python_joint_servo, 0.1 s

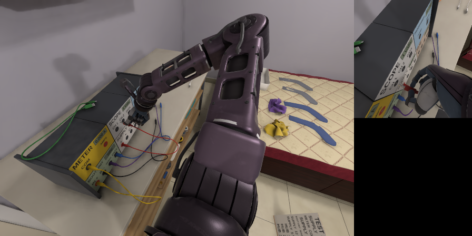R joints 2 113 -24 125 87 -35 131, 408 -335 968, 39 67 -63, 21 -73 -65, 1, tips 15 28 90, 17 47 92, 5 38 52, -8 37 47, -18 35 43. Torso joints 644. Base. Head -65 44. Camera 85 -85 1368, 30 -64 -71, -91 -42 0
arm.servo_j([0.041, 1.976, -0.412, 2.177, 1.518, -0.617, 2.279])
arm.gripper.move(0.001)
arm.move_thumb(0.015, 0.028, 0.090)
arm.move_index(0.017, 0.047, 0.092)
arm.move_middle(0.005, 0.038, 0.052)
arm.move_ring(-0.008, 0.037, 0.047)
arm.move_little(-0.018, 0.035, 0.043)
torso.move(0.644)
base.move(0.000, 0.000, 0.000)
head.move(-1.135, 0.776)

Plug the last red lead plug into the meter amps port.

arm.servo_j([0.041, 1.973, -0.417, 2.169, 1.526, -0.615, 2.266])
arm.gripper.move(0.000)
arm.move_thumb(0.017, 0.037, 0.086)
arm.move_index(0.017, 0.039, 0.087)
arm.move_ring(-0.008, 0.037, 0.046)
arm.move_little(-0.018, 0.034, 0.043)
base.move(0.000, 0.050, -0.035)
head.move(-1.134, 0.776)
